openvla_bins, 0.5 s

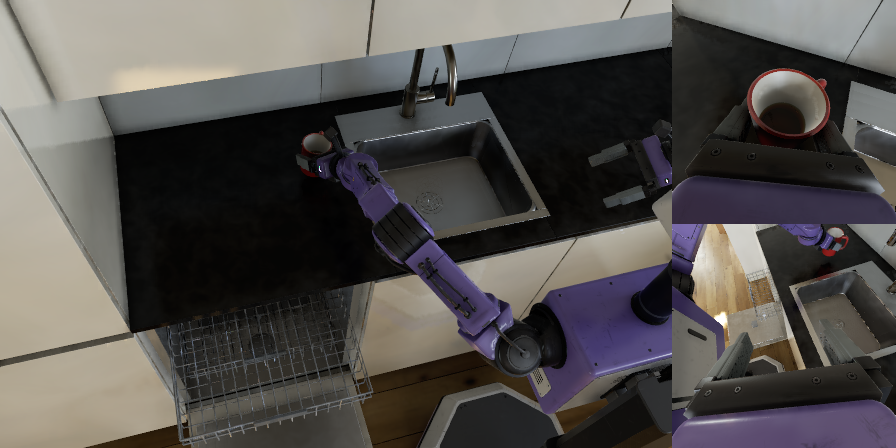R 558 -91 1231, -83 33 44, -7 -86 51, 94. L -55 -181 1539, -52 -30 80, 84 -35 42, 78. Camera 2191, 4 -55 -83

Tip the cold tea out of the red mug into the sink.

128 128 128 128 128 128 255 221 144 121 103 120 167 185
